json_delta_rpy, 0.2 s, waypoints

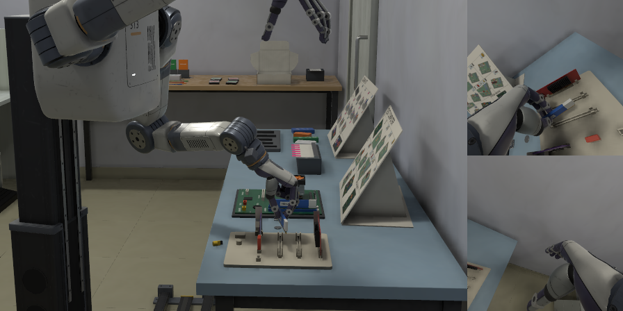R 451 17 1336, 0 0 -100, 100 0 0, 96, tips 15 -12 123, 21 106 124, 4 106 125, -13 107 122, -28 104 102. L 373 262 887, 1 0 -100, -93 -38 -1, 2, tips 15 -38 124, 24 -55 125, 6 -55 126, -9 -40 58, -21 -39 53. Base. Camera 749 -1410 1431, -28 93 -23, 96 29 0

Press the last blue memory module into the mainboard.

{"right": {"position": {"x": 0.3, "y": 0.2, "z": -0.1}}, "left": {"position": {"x": -3.9, "y": 36.3, "z": 2.1}, "rotation": {"roll": 0.0, "pitch": 0.0, "yaw": 10.6}, "grip": 0.00, "thumb": {"thumb_x": 2.0, "thumb_y": -15.2, "thumb_z": -5.2}, "index": {"index_x": -1.6, "index_y": 6.9, "index_z": -2.5}, "middle": {"middle_x": -0.7, "middle_y": 9.2, "middle_z": -4.6}, "ring": {"ring_x": -0.1, "ring_y": -0.1, "ring_z": -0.4}, "little": {"little_x": 0.5, "little_y": -0.4, "little_z": -0.5}}, "base": {"forward": 0.0, "left": 0.2, "turn_left": 0.0}}
